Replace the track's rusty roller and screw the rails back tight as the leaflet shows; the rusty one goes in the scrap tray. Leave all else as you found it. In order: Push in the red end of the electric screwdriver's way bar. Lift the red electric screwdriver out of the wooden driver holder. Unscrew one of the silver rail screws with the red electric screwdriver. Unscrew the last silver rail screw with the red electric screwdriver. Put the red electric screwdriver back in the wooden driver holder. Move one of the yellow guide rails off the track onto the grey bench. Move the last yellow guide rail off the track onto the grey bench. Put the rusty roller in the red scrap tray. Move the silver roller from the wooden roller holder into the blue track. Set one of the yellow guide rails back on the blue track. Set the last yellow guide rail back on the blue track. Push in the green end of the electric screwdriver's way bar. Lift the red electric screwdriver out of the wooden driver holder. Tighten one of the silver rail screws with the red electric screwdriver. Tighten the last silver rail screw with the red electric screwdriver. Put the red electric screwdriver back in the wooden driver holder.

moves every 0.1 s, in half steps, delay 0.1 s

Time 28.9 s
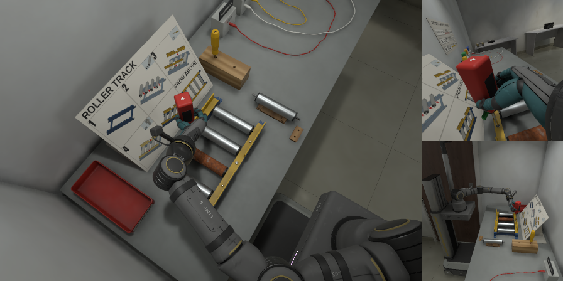C570 R483652323464556575591502542037t518512606i520561606m504561606e532631220

hold
hold
hold
hold
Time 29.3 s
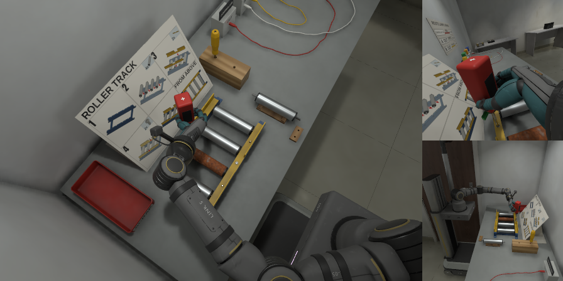C570 R483652323464556575591502542037t518512606i520561606m504561606e532631220

hold
hold
hold
hold
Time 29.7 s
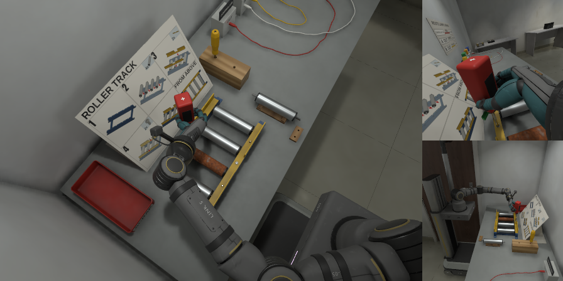C570 R483652323464556575591502542037t518512606i520561606m504561606e532631220

hold
hold
hold
hold
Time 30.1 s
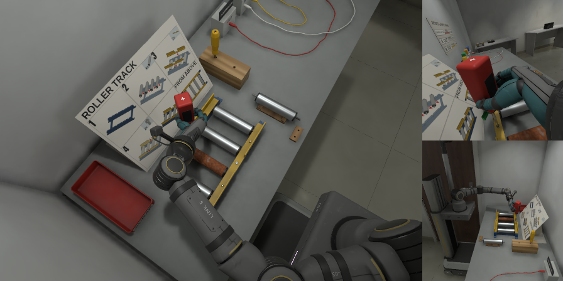C570 R483652323464556575591502542037t518512606i520561606m504561606e532631220

hold
hold
hold
hold
